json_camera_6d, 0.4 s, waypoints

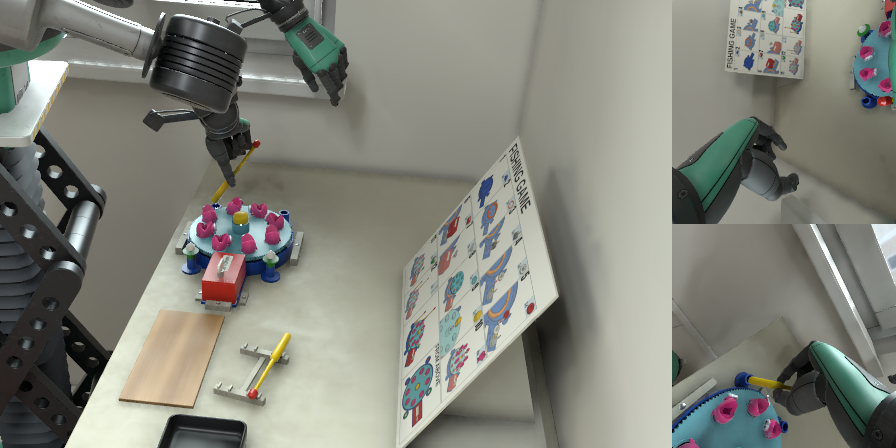R -189 -86 1467, 18 83 52, -17 -50 85, 2, tips 15 33 124, 16 55 126, 7 45 62, -10 43 56, -22 42 50. L -22 -236 1488, 19 57 80, -66 -53 53, 25, tips 15 -19 124, 15 -74 126, 6 -44 74, -10 -40 66, -22 -39 60. Base. Camera 1549, 5 -86 -51
{"right": {"position": [-0.189, -0.086, 1.467], "rotation": [-0.970, 0.240, -0.049, -0.166, -0.499, 0.851], "gripper": 0.002, "thumb": [0.015, 0.033, 0.124], "index": [0.016, 0.055, 0.126], "middle": [0.007, 0.045, 0.062], "ring": [-0.010, 0.043, 0.056], "little": [-0.022, 0.042, 0.050]}, "left": {"position": [-0.022, -0.236, 1.488], "rotation": [-0.726, 0.630, -0.276, -0.662, -0.531, 0.529], "gripper": 0.025, "thumb": [0.015, -0.019, 0.124], "index": [0.015, -0.074, 0.126], "middle": [0.006, -0.044, 0.074], "ring": [-0.010, -0.040, 0.066], "little": [-0.022, -0.039, 0.060]}, "base": [0.000, 0.000, 0.000]}

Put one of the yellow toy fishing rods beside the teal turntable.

{"right": {"position": [-0.188, -0.082, 1.471], "rotation": [-0.981, 0.192, 0.019, -0.086, -0.525, 0.847], "gripper": 0.000, "thumb": [0.017, 0.044, 0.121], "index": [0.018, 0.043, 0.122], "middle": [0.007, 0.045, 0.062], "ring": [-0.010, 0.043, 0.056], "little": [-0.021, 0.041, 0.051]}, "left": {"position": [-0.022, -0.237, 1.488], "rotation": [-0.726, 0.630, -0.276, -0.662, -0.531, 0.530], "gripper": 0.025, "thumb": [0.015, -0.019, 0.124], "index": [0.015, -0.074, 0.126], "middle": [0.006, -0.044, 0.074], "ring": [-0.010, -0.040, 0.066], "little": [-0.021, -0.039, 0.060]}, "base": [0.000, 0.000, 0.000]}
